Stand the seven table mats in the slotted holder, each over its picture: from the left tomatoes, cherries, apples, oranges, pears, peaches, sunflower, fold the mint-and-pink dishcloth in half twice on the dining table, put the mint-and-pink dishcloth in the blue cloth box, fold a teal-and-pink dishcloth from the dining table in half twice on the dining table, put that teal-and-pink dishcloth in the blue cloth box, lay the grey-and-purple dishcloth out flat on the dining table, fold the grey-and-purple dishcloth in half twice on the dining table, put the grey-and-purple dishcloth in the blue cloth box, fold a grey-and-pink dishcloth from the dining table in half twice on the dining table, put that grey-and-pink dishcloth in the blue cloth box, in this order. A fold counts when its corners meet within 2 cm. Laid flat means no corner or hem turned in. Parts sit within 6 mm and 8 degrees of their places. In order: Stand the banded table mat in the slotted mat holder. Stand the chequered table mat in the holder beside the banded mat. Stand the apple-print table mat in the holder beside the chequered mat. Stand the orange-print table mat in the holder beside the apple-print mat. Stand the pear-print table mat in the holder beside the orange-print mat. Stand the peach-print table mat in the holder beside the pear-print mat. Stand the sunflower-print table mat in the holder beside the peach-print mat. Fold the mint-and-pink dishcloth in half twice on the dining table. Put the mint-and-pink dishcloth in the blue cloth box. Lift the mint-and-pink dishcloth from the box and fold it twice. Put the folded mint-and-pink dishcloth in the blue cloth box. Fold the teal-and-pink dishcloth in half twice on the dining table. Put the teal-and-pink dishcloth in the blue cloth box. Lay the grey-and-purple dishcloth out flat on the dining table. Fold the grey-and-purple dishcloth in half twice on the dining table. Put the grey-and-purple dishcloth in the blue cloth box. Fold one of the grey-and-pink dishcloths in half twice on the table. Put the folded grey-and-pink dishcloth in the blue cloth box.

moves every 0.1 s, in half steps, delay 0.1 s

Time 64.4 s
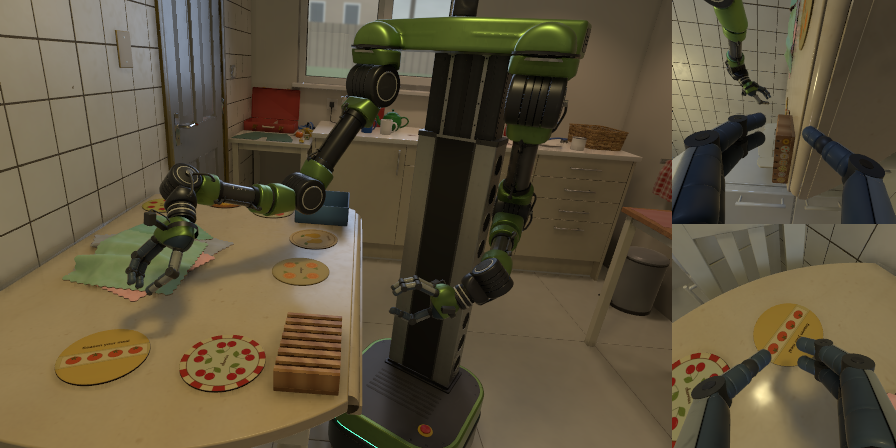C521 R406615434457570444417493555028t500477646i512522647m488522647e482586528 L545633468400500497500600500040t500529645i512472646m488472646e639595545

R469550456506510519500
R480532469505506513500
R490514485
R497502494500502504500
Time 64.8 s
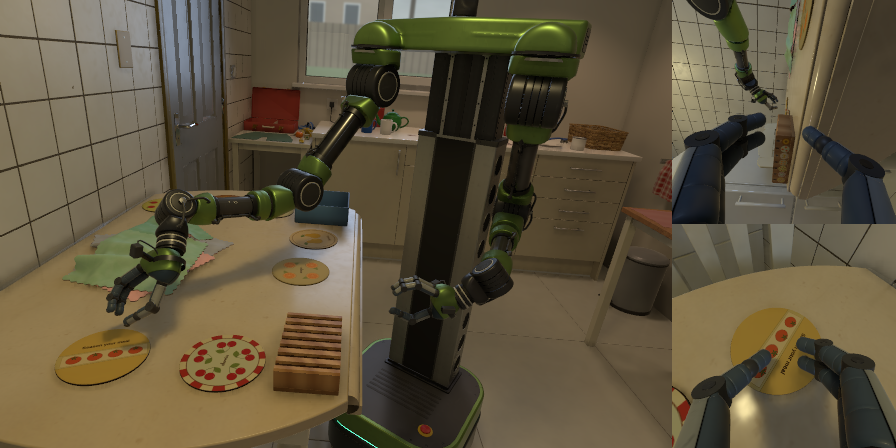C521 R400624427447567449421482559028t500477646i512522647m488522647e480582523 L545633468400500497500600500040t500529645i512472646m488472646e639595545

hold
hold
hold
hold
